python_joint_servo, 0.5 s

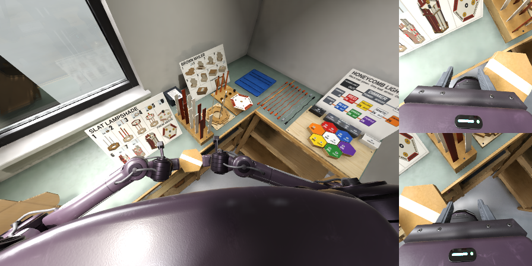R joints 3 43 -53 124 -13 -76 78, 363 -108 142, 44 -1 -90, -2 -100 0, 58. L joints 11 42 -54 122 -43 -75 105, 366 104 144, 44 0 -90, -1 -100 -1, 59. Torso joints 911. Base. Head -8 58. Camera 122 -11 788, 52 -7 -85, -14 -99 0
right.servo_j([0.060, 0.753, -0.932, 2.160, -0.233, -1.329, 1.359])
right.gripper.move(0.058)
left.servo_j([0.200, 0.739, -0.941, 2.129, -0.749, -1.305, 1.831])
left.gripper.move(0.059)
torso.move(0.911)
base.move(0.000, 0.000, 0.000)
head.move(-0.140, 1.013)

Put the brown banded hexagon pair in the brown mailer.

right.servo_j([0.056, 0.750, -0.929, 2.163, -0.235, -1.323, 1.358])
right.gripper.move(0.059)
left.servo_j([0.201, 0.740, -0.942, 2.133, -0.747, -1.296, 1.832])
left.gripper.move(0.070)
base.move(-0.003, 0.018, 0.020)
